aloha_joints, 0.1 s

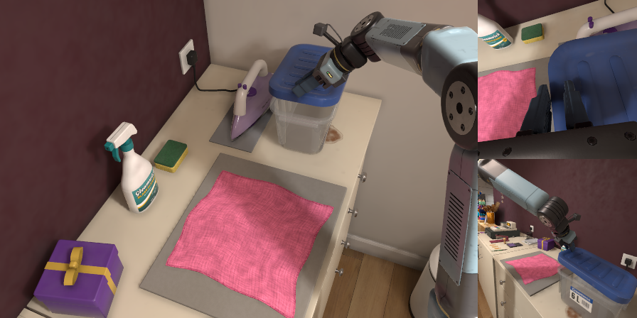R joints 56 15 -3 102 52 58 94, 614 -473 250, 69 13 -71, 5 -99 -13, 21. Camera 372 397 968, 30 -61 -74, -92 -39 -5
[0.984, 0.261, -0.059, 1.776, 0.911, 1.013, 1.637, 0.23]

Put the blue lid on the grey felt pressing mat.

[0.973, 0.243, -0.055, 1.792, 0.906, 0.996, 1.630, 0.02]
